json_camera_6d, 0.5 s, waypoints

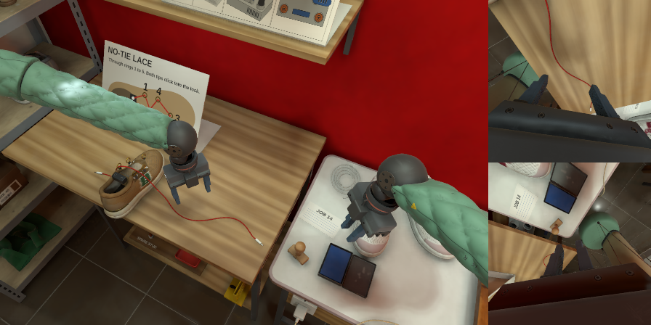R 247 160 803, -25 64 73, 21 77 -60, 24. L -146 87 970, 5 69 73, 90 -35 27, 80. Base. Camera 928, -1 -62 -79
{"right": {"position": [0.247, 0.160, 0.803], "rotation": [0.945, -0.003, 0.326, 0.211, 0.769, -0.604], "gripper": 0.024}, "left": {"position": [-0.146, 0.087, 0.970], "rotation": [-0.436, -0.640, 0.632, 0.899, -0.346, 0.269], "gripper": 0.080}, "base": [0.000, 0.000, 0.000]}

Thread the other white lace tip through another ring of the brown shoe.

{"right": {"position": [0.247, 0.161, 0.803], "rotation": [0.945, -0.003, 0.326, 0.211, 0.769, -0.603], "gripper": 0.024}, "left": {"position": [-0.022, 0.149, 0.951], "rotation": [-0.707, -0.534, 0.464, 0.707, -0.558, 0.435], "gripper": 0.070}, "base": [0.000, 0.000, 0.000]}
